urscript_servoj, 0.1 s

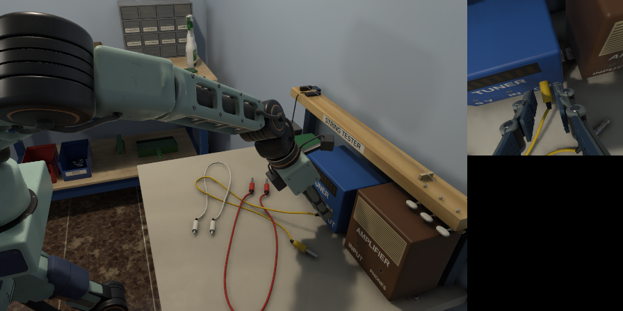R joints 56 58 63 102 -88 34 -130, 671 -108 887, 55 1 -83, 1 -100 -1, 28. Torso joints 321. Camera 302 -615 1390, 26 81 -53, 95 -31 1
servoj([0.9832, 1.0105, 1.1059, 1.7834, -1.5386, 0.5983, -2.2748])
rq_move(204)
set_torso([0.321])

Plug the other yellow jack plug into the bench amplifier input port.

servoj([0.9627, 0.9716, 1.0880, 1.8049, -1.5722, 0.6162, -2.1382])
